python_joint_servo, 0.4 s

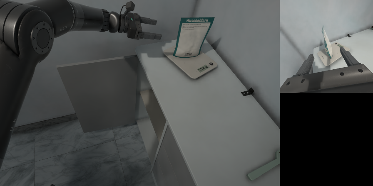R joints -12 53 2 70 -93 65 -59, 878 -19 531, 57 -79 -22, -81 -58 -1, 88. Camera 234 -256 983, 56 25 -79, 46 -89 5
arm.servo_j([-0.204, 0.930, 0.030, 1.214, -1.618, 1.130, -1.025])
arm.gripper.move(0.088)

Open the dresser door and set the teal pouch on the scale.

finish()
